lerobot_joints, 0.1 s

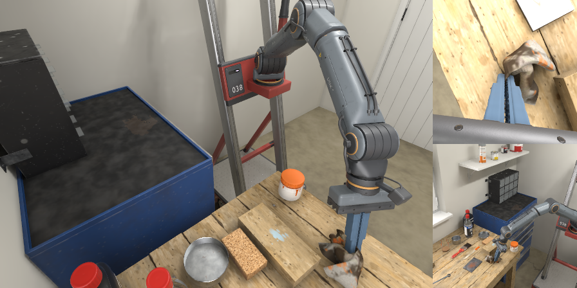R joints 32 52 67 1 43 0, 763 -442 32, 27 -16 -95, -53 -85 -1, 3. Torso joints 567. Camera 812 -882 593, -64 47 -61, 61 80 -3
{"j1.pos": 32.4, "j2.pos": 51.5, "j3.pos": 67.0, "j4.pos": 0.7, "j5.pos": 43.2, "j6.pos": -0.5, "grip.pos": 2, "t1.pos": 567.1}

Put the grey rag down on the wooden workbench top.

{"j1.pos": 32.4, "j2.pos": 51.4, "j3.pos": 67.3, "j4.pos": 0.7, "j5.pos": 43.1, "j6.pos": -0.5, "grip.pos": 34, "t1.pos": 567.0}
